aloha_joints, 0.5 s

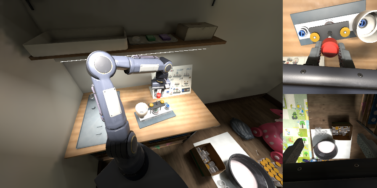R joints -20 -8 -25 102 -24 84 26, 326 -345 342, 0 0 -100, 47 88 0, 110. L joints 35 19 44 96 -31 77 65, 432 266 264, -4 -5 -100, -74 67 0, 32. Torso joints 556. Base. Head 43 47. Camera 30 54 749, 50 46 -73, 68 -73 0
[0.606, 0.339, 0.762, 1.674, -0.539, 1.342, 1.140, 0.29, -0.350, -0.142, -0.431, 1.779, -0.412, 1.475, 0.451, 1.00, 0.556, 0.000, 0.000, 0.000, 0.750, 0.824]

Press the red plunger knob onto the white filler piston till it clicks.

[0.607, 0.375, 0.731, 1.734, -0.574, 1.254, 1.162, 0.12, -0.350, -0.142, -0.431, 1.779, -0.412, 1.475, 0.451, 1.00, 0.556, 0.000, 0.000, 0.000, 0.749, 0.824]
